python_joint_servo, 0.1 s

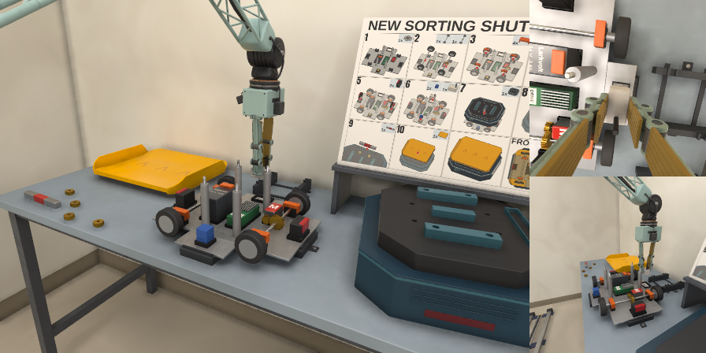R joints 0 59 66 0 57 90, 1016 4 146, -2 1 -100, 100 -1 -2, 33. Torso joints 167. Base. Camera 52 -495 510, 84 42 -34, 46 -89 3
arm.servo_j([-0.002, 1.026, 1.147, 0.008, 0.989, 1.579])
arm.gripper.move(0.033)
torso.move(0.167)
base.move(0.000, 0.000, 0.000)

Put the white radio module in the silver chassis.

arm.servo_j([0.002, 1.056, 1.174, -0.003, 0.909, 1.574])
arm.gripper.move(0.021)
